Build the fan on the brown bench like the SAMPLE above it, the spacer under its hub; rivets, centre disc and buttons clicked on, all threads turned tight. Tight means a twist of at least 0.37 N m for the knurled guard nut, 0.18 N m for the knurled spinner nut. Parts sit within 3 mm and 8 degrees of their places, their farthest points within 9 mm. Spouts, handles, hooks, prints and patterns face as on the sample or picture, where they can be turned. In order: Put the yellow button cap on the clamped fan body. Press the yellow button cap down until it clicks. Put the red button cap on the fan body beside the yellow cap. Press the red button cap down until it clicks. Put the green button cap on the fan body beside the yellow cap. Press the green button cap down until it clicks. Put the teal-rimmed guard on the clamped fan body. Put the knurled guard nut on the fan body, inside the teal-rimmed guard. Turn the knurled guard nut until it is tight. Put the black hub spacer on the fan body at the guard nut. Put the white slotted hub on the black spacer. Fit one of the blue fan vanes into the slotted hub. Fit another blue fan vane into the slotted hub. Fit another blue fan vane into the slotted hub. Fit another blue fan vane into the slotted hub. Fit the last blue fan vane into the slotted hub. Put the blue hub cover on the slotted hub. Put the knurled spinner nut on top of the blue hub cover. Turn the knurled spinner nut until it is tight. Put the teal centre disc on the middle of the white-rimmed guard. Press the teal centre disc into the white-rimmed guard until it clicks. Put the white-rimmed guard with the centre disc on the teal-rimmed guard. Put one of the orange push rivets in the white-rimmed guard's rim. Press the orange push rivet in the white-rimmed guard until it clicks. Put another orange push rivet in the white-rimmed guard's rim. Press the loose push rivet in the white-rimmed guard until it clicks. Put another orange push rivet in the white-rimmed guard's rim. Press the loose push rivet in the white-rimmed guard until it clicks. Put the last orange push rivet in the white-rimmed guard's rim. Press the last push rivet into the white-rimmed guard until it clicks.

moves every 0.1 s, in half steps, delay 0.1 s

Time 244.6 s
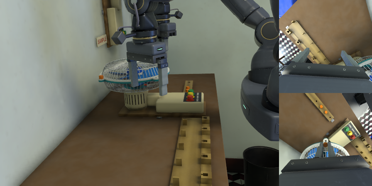C518 R516555524499600499562500422014e578482571 L498558433500600500438500578110e565470403

R504516499502500498500
R504518499
R502516498
R502512500
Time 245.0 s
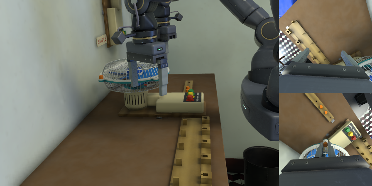C518 R516558524500600500562500422014e576482571 L498558433500600500438500578110e565470403

R502510500
R502508500e495510507
R502506500
hold
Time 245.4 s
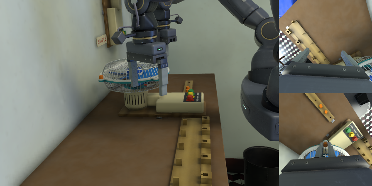C518 R516560524500600500562500422014e575484572 L498558433500600500438500578110e565471403

hold
R502500500500500500510
R502500500500500500509
hold
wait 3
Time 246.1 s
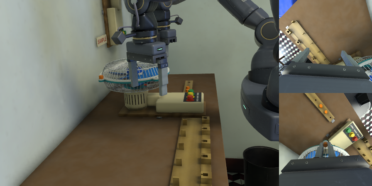C518 R516561524500600500562500422015e575484572 L498558433500600500438500578110e565471404

R504496501
R504488501
R502480500
R502484500
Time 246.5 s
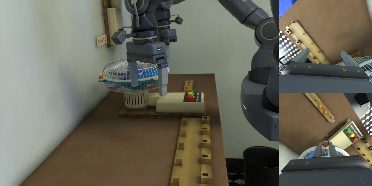C518 R516559524500600500562500422023e576483572 L498558434500600500438500578110e565471404

R502492500
hold
hold
R502500500500500500477
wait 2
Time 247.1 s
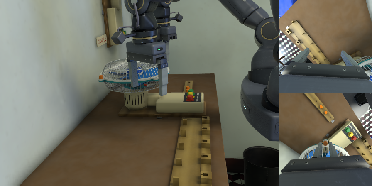C518 R516558524500600500562500422023e576483572 L498558434500600500438500578110e565471404

R502498500
hold
hold
hold
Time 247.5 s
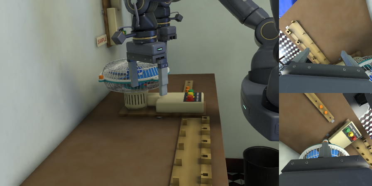C518 R516558524500600500562500422000e576483572 L498558433500600500438500578110e565471404

R502502500
R502506500
hold
hold
hold
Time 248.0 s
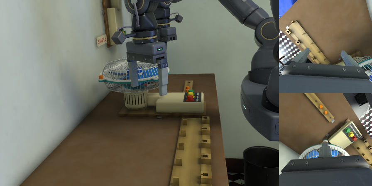C518 R516559524500600500562500422000e576483572 L498558433500600500438500578110e565471404

R502508500
R504518501
R504524501
R504528501
R504532501
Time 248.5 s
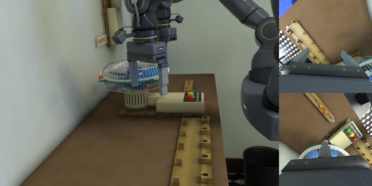C518 R516559524499600500562501422000e576483572 L498558434500600500438500579110e564470404

R504536501499500496500
R504540501
hold
R504530501
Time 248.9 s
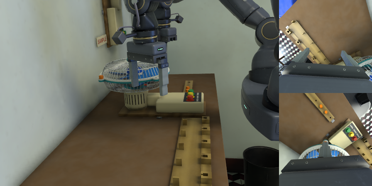C518 R516559524499600500562500422000e576483572 L498558433500600500438500578110e564471404

R504520501500500498500
R502510500
R502504500
R502502500
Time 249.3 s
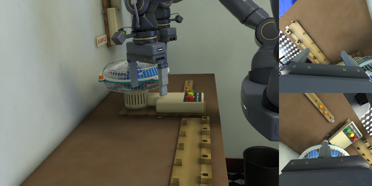C518 R516559524500600500562500422000e576483571 L498559433500600500438500578110e564471404

hold
hold
hold
R502484500
R504468501500498502528
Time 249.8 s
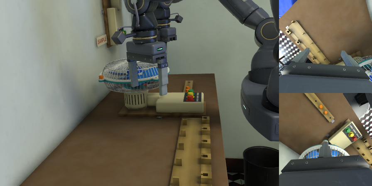C518 R516559524500600500562500422000e576483571 L498558433500600500438500578110e565471403

R513474508500496502500
R523494520502492500500
R537524533502484498500
R548550543505478497500e525506533
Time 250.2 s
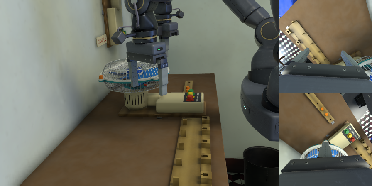C518 R519556527500600501566501425015e581481574 L498558433500600500438500578110e565471403

R554568552507474497500
R558576554507470497500
R560578553507468495500
R558580552507470493500
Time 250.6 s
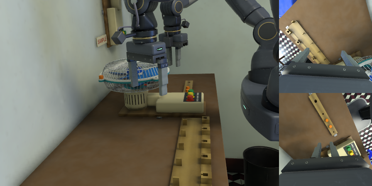C518 R529569536502600505578502438028e586482579 L498558434500600500438500578110e565471404

R551578547507472493500
R546574540507472495500e496526524
R535556530505478497500
R525536520505486497500
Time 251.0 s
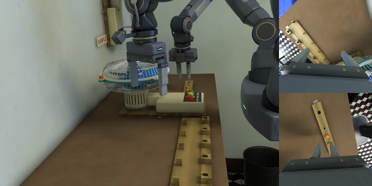C518 R541586547504599511590501457028e587486584 L498558434500600500438500578110e565471403

R512516510
hold
R502498498500500500500
hold
hold
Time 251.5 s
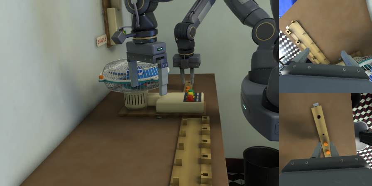C518 R544591550505599513593500463028e587487586 L498558434500600500438500578110e565471403

R500500500
R500506500
R500514498
R502520498502500500500
R502520498
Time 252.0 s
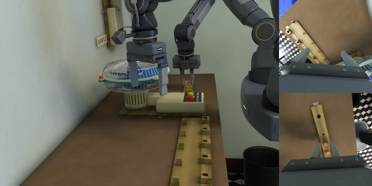C518 R544593550505599513593500463028e586488586 L498558434500600500438500578110e565471404

R502516498
hold
hold
hold
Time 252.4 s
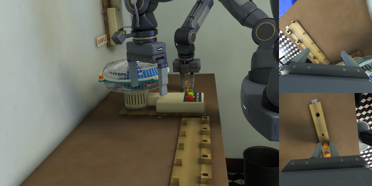C518 R544596549505599514593500463028e583490586 L498558434500600500438500578110e565471404

R500498500500500500482
hold
hold
hold
hold
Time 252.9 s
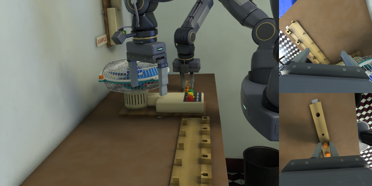C518 R544596549505599514593500463020e583490586 L498558434500600500438500578110e565471403

R502502500
hold
R502500500500500500495
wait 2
R502482500
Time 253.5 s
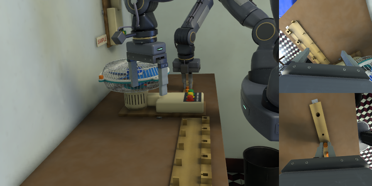C518 R544596549505599514593500463014e583490586 L498558434500600500438500578110e565471404

R500462498
R490448496500496500500
R479444492500488500500
R460440485498478500500e501496496
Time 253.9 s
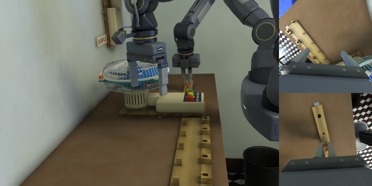C518 R543589549505599514593500464014e587486585 L498558434500600500438500578110e565471404

R443436480496470499500
R435434479498466500500
R431432478498464500500
R433432476498464500500
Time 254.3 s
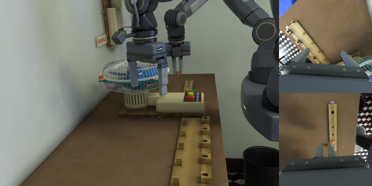C518 R531576545503599513599499485014e585486583 L498558434500600500438500578110e565471404

R433434476498464500500
R433432476498464502500
R431432476498462502500
R431432478500462500500e454518474
